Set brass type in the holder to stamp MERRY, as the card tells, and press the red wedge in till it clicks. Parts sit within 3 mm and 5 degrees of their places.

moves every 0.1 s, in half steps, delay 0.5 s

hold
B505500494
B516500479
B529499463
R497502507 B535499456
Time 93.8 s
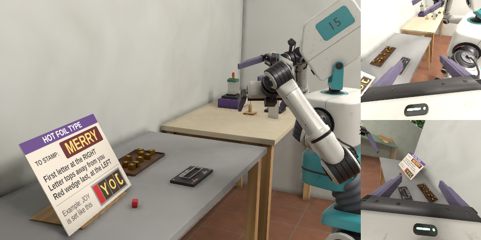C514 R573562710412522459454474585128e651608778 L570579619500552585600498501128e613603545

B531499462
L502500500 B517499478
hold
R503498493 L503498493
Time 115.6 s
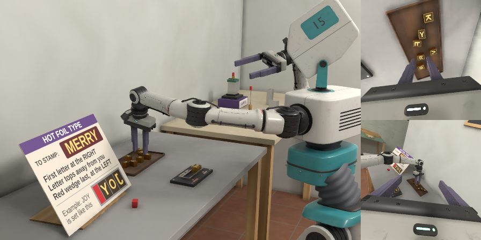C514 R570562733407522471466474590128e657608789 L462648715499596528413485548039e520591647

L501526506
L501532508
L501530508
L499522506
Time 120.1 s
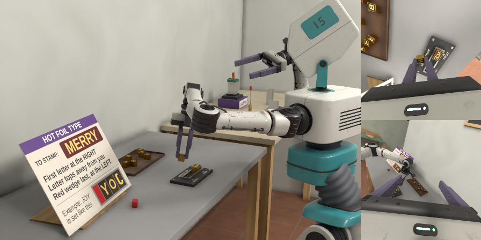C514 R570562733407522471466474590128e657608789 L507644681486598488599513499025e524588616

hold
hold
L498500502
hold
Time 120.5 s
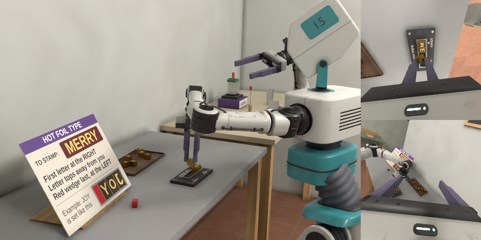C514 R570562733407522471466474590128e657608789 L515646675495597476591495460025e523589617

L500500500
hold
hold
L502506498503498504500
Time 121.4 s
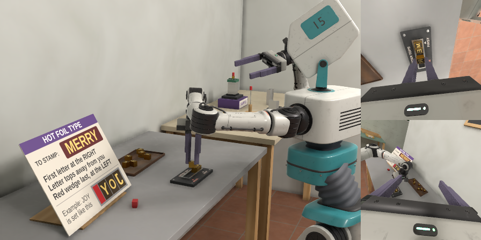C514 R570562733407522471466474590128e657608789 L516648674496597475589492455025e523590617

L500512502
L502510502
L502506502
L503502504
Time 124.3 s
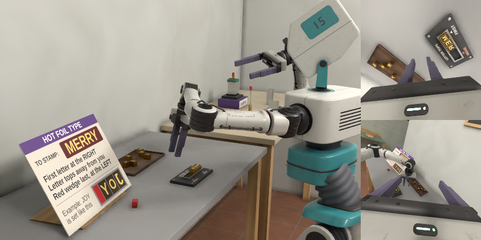C514 R570562733407522471466474590128e657608789 L496644698477597505544516412039e522589621

L438516567486552514500
L459524545489536510500
L476520524495520507500
L489510508
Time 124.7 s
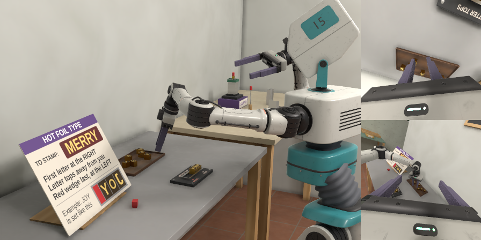C514 R570562733407522471466474590128e657608789 L479644717470594519492517402039e520587633

hold
hold
hold
hold
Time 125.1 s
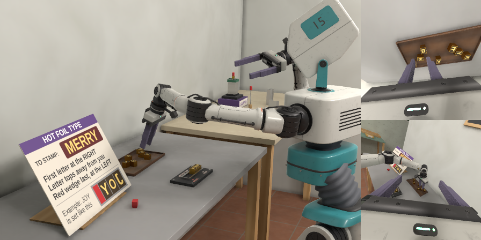C514 R570562733407522471466474590128e657608789 L466647731470593521453505412039e520588650

L496514503500504500500
L493526505498508500500
L491530508500506500500
L491526508500504500500
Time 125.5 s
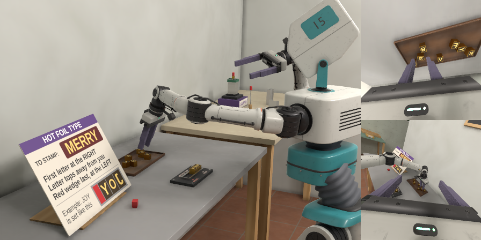C514 R570562733407522471466474590128e657608789 L464648732469593521451503413039e521589652

L493522505
L495516505
L494506503
L496502503
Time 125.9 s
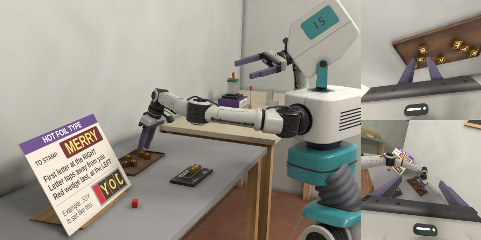C514 R570562733407522471466474590128e657608789 L463652733470593522448503415039e521590652

L496500503
L494500503
hold
hold
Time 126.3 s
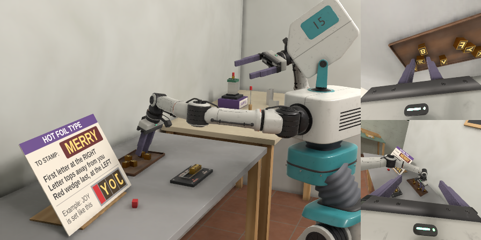C514 R570562733407522471466474590128e657608789 L462656734470593522447503416039e521593655

L500500500500500500476
hold
hold
hold
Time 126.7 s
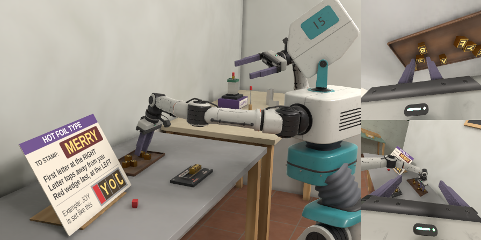C514 R570562733407522471466474590128e657608789 L461656735470593522447503416039e521593656

hold
hold
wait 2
L500482500
L503462495500496498500
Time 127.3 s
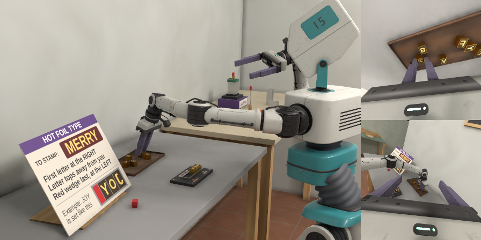C514 R570562733407522471466474590128e657608789 L461656735470593522447503416025e521593656

L518446477499482494500
L535440456499466492500
L552456435498452488500
L564478419498442486500
L569494412496436488500
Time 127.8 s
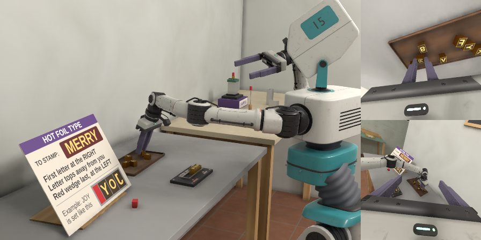C514 R570562733407522471466474590128e657608789 L461654735470593522447503415025e521592656

L571500411494436491500e501490443
L573500411495436493500e502492449
L573502411493436493500e504500449
L571502411493436497500e505500455
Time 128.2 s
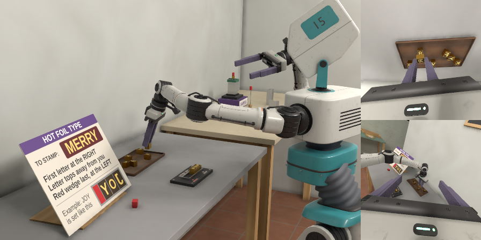C514 R570562733407522471466474590128e657608789 L470643724471595513474505404025e520587649

L571502411492434499500
L572502409492434503500
L573502411493436505500
L569504416491440508500
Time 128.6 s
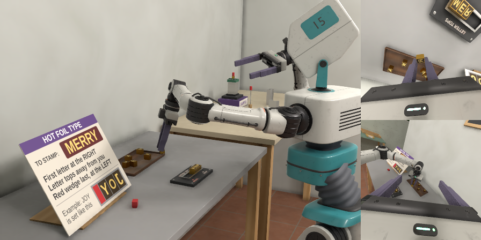C514 R570562733407522471466474590128e657608789 L486643704474596497522503403025e520585635

L562508423491444508500
L547516442493458507500
L529518465495474505500
L514512484
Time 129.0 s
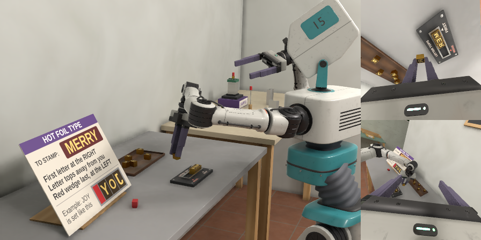C514 R570562733407522471466474590128e657608789 L501643685478596481566500425025e522586625

hold
hold
hold
hold
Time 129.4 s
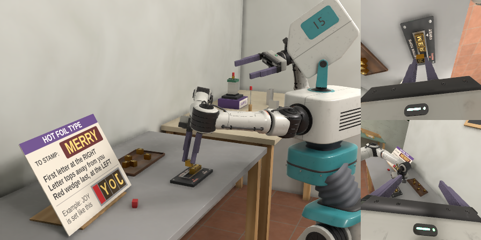C514 R570562733407522471466474590128e657608789 L513646670481593469588502452025e523588617

L500512500
L500522498500498502500
L500522498
L500520500
L502518500e500498502
